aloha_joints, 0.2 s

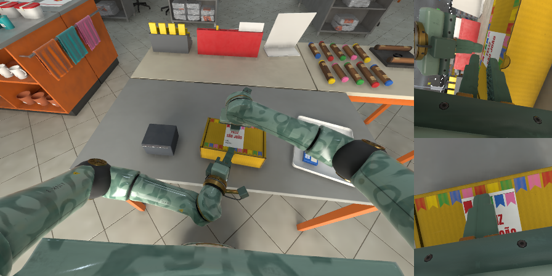R joints 61 18 -73 85 59 -98 -79, 572 -84 105, 50 -7 -87, -14 -99 1, 0. L joints 50 14 -107 99 -20 -92 43, 428 -62 113, 92 -37 -11, -11 1 -99, 12. Torso joints 377. Base. Camera 127 4 605, 59 3 -81, 6 -100 0
[0.868, 0.236, -1.874, 1.733, -0.348, -1.598, 0.742, 0.11, 1.070, 0.312, -1.281, 1.483, 1.029, -1.710, -1.375, 0.00, 0.377, 0.000, 0.000, 0.000]

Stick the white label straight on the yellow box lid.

[0.911, 0.347, -1.882, 1.881, -0.318, -1.619, 0.728, 0.11, 1.040, 0.338, -1.289, 1.607, 1.049, -1.809, -1.272, 0.01, 0.377, 0.000, 0.000, 0.000]
